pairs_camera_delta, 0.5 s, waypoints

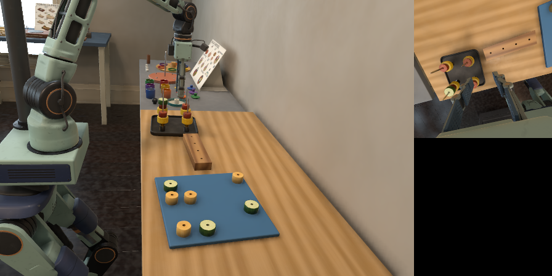R -104 -188 1269, -9 90 42, 17 43 -89, 56. Base. Camera 578, 9 -90 -42

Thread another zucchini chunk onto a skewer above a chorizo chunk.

position x=+89 y=+116 z=-136 rotation rx=-0.3 ry=+0.1 rz=+0.0 | base forward=+0 left=+0 turn_left=+0.0
